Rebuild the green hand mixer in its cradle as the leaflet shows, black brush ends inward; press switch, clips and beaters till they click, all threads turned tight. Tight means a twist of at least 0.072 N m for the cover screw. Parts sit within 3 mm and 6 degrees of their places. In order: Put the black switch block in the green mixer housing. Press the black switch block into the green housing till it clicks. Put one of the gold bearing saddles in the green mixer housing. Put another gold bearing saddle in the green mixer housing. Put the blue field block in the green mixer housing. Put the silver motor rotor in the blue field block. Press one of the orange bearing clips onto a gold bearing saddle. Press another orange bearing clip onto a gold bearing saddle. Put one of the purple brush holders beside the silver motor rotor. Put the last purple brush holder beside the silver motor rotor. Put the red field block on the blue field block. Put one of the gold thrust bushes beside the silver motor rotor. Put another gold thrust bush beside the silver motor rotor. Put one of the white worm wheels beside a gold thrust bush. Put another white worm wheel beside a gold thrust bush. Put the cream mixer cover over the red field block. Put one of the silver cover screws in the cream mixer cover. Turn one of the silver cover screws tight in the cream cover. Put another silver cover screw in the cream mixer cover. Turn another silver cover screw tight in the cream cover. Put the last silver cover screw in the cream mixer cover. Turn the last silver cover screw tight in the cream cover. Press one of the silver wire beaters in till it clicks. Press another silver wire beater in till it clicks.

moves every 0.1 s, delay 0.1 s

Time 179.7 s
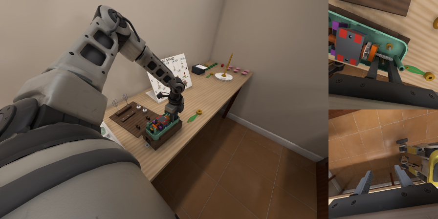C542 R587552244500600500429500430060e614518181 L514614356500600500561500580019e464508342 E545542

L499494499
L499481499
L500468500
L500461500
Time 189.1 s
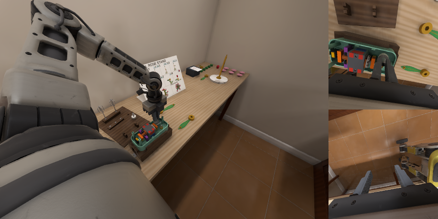C542 R587552244500600500429500430060e614518181 L490604349500600500570500571010e434506335 E545542

hold
hold
L500500500500500500510
L500500500500500500509
hold
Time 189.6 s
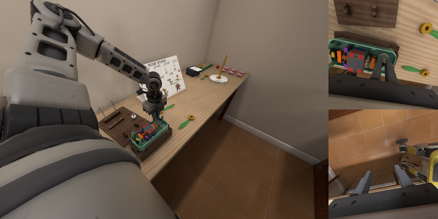C542 R587552244500600500429500430060e614518181 L490604349500600500570500571010e434506335 E545542

hold
L500496500
L500485500
L497474502
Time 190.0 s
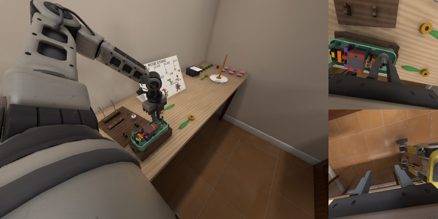C542 R587552244500600500429500430060e614518181 L490604349500600500570500571019e434506335 E545542

L490467507500499500500
L481473513500497500517
L468493523500495500500
L458510530499494500500e476514488
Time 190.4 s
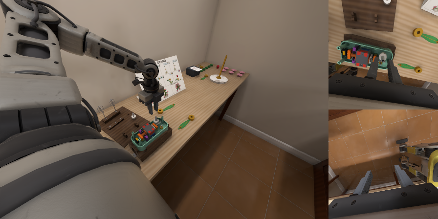C542 R587552244500600500429500430060e614518181 L486592352500600501569499573037e424505330 E545542

L453517533499494500500e484507490
L453516533500493501500
L454515533501493501500
L456518532501494501500
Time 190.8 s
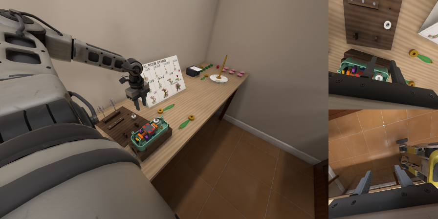C542 R587552244500600500429500430060e614518181 L467597365501600499561500579036e417509325 E545542

L461526528500495501500
L471531520500496500500
L486532510
L496525503501499501500
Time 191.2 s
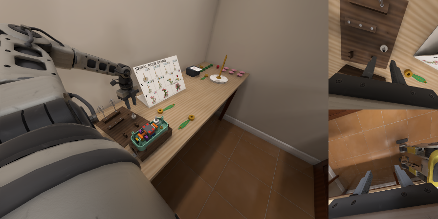C542 R587552244500600500429500430060e614518181 L451607377501600499555500583036e415517326 E545542

L500513500
L501503500
hold
hold
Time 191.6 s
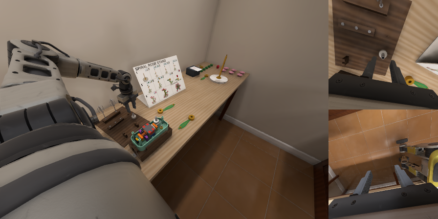C542 R587552244500600500429500430060e614518181 L450614378500600500554500584036e414523326 E545542

L500508500
L501517499
L501519499
L500516500
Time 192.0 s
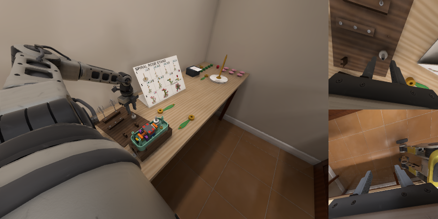C542 R587552244500600500429500430060e614518181 L450618377500600500554500584036e414527326 E545542

L500514500
L501512500
L501507500
hold
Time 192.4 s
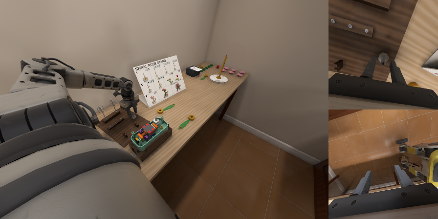C542 R587552244500600500429500430060e614518181 L450624377500600500554500584036e413534326 E545542

hold
L500500500500500500464
hold
hold
hold
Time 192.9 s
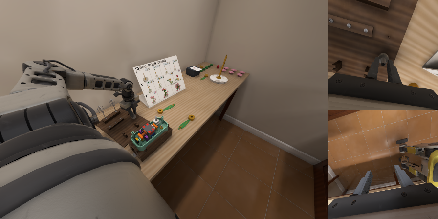C542 R587552244500600500429500430060e614518181 L450625377500600500554500584011e413535326 E545542

hold
hold
L499487500
L499472500
L500459500
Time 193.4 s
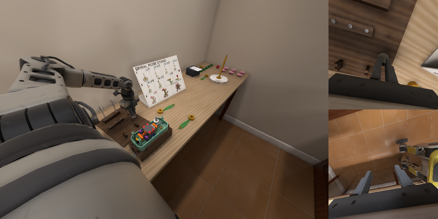C542 R587552244500600500429500430060e614518181 L450621377500600500554500584011e414532326 E545542

L503453498
L513453491500502500500
L524458481499503500500
L535467472499504500500
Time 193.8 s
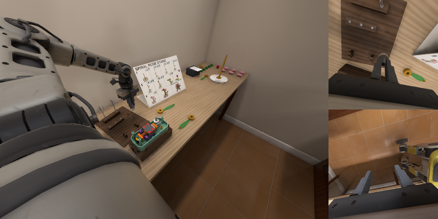C542 R587552244500600500429500430060e614518181 L454602375500600501556500583011e416512325 E545542

L542476468500505500500
L545481466500506500500e509488502
L546482466499506499500e511491505
L546482466499506499500e513492507
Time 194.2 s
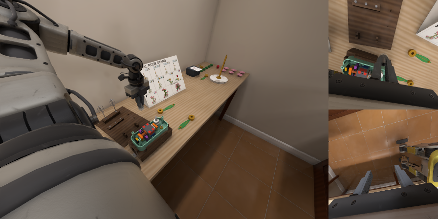C542 R587552244500600500429500430060e614518181 L472591361499600501562500578011e418504324 E545542

L545482467500506499500e520488509
L545483467500505500500
L543488468499505500500
L529510478
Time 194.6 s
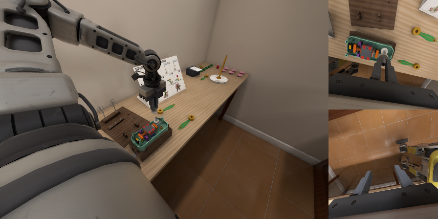C542 R587552244500600500429500430060e614518181 L491584346499600501568500573011e427498328 E545542

L514530490500502499500
L504535498
L501528501500500499500
L500516501
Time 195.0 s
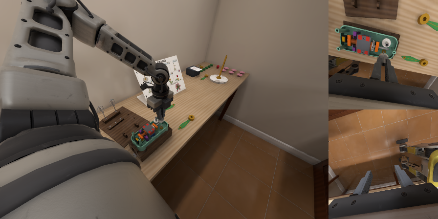C542 R587552244500600500429500430060e614518181 L497595342500600500570500571011e438497333 E545542

hold
hold
hold
L500505500
L501510500
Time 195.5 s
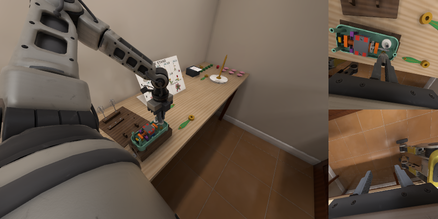C542 R587552244500600500429500430060e614518181 L497598342500600500570500571011e440499334 E545542

L501511500
L501510500
L500511500
L500510501
